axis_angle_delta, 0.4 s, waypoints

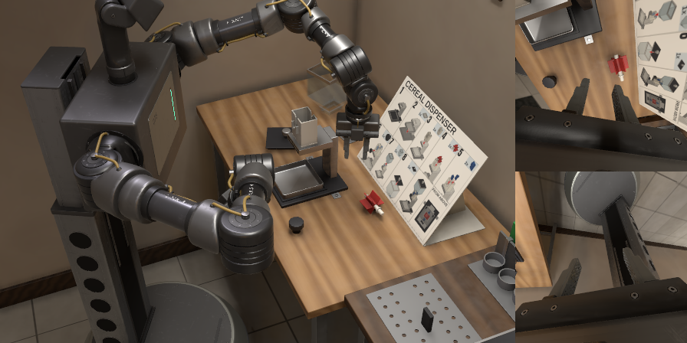R 281 -115 184, -45 28 -85, -52 -85 0, 68. L 596 172 200, -1 0 -100, 100 1 -1, 37. Base. Camera 597 -1283 1342, -14 76 -64, 99 14 -5

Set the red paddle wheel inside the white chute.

right position: 0.0 0.0 0.0; rotation: 0.72 0.69 0.01 0.1
left position: 7.5 -3.8 -10.7; rotation: 0.01 -0.01 1.00 30.1
base: 0.0 0.0 0.0
